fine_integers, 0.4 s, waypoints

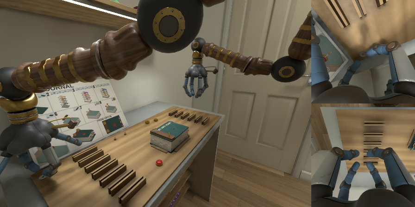R 588 -326 958, -1 0 -100, 70 71 -1, 37, tips 0 -29 179, 29 0 178, 0 28 179, -29 0 178. L 756 439 828, -1 0 -100, -95 -31 1, 31, tips 0 26 163, 146 0 157, 0 -25 163, -146 0 157. Base. Camera 249 504 1168, 59 -75 -30, -79 -61 -1
58796,-32619,95766,-11941,-29019,88,3728,0,-2894,17901,2852,8,17849,32,2794,17867,-2856,-13,17848,75579,43873,82847,25385,-18356,-111,3121,0,2564,16252,14620,22,15726,-34,-2516,16303,-14650,19,15703,0,0,0

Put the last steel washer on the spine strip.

58766,-32638,95769,-11939,-29014,81,3760,0,-2891,17841,2828,8,17848,30,2833,17883,-2895,-12,17864,75577,43843,80808,25433,-18397,-44,3164,0,2560,16260,14615,24,15745,-34,-2543,16321,-14641,19,15711,9,8,1
